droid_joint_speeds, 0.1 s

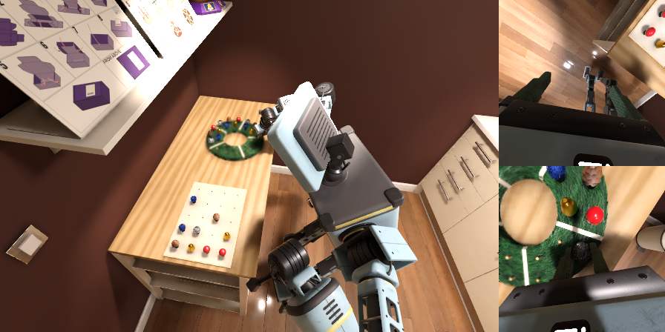R joints 89 128 -86 127 -110 60 -102, 208 -638 896, 11 -34 -94, -93 -36 2, 30. L joints 143 63 -83 125 117 -106 67, 364 278 1104, 1 0 -100, 0 -100 0, 110. Torso joints 400. Base. Camera 499 458 1837, -14 -66 -73, -98 18 3

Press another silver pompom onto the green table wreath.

[0.13, -0.09, -0.20, -0.04, -0.16, -0.01, 0.07, 1.00, 0.00, -0.01, 0.00, -0.01, 0.00, 0.00, 0.00, 0.00, 0.000, 0.000, 0.000, 0.00]
